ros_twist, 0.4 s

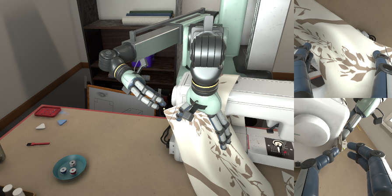R 172 541 231, -83 45 -34, 24 83 50, 17, tips 0 -17 145, 12 16 146, -12 17 146. L 42 601 193, -2 -22 -97, 87 -48 9, 126, tips 0 75 146, 12 -74 147, -12 -74 147. Camera 60 1096 573, 23 -84 -50, -97 -24 -4

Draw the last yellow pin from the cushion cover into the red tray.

right_twist: {linear: {x: -0.028, y: -0.001, z: -0.016}, angular: {x: 0.00, y: 0.00, z: 0.00}}
right_gripper: {position: 0.017}
right_thumb: {thumb_x: 0.000, thumb_y: 0.000, thumb_z: 0.000}
right_index: {index_x: 0.000, index_y: 0.000, index_z: 0.000}
right_middle: {middle_x: 0.000, middle_y: 0.000, middle_z: 0.000}
left_twist: {linear: {x: 0.000, y: 0.000, z: 0.000}, angular: {x: 0.00, y: 0.00, z: 0.00}}
left_gripper: {position: 0.126}
left_thumb: {thumb_x: 0.000, thumb_y: 0.000, thumb_z: 0.000}
left_index: {index_x: 0.000, index_y: 0.000, index_z: 0.000}
left_middle: {middle_x: 0.000, middle_y: 0.000, middle_z: 0.000}
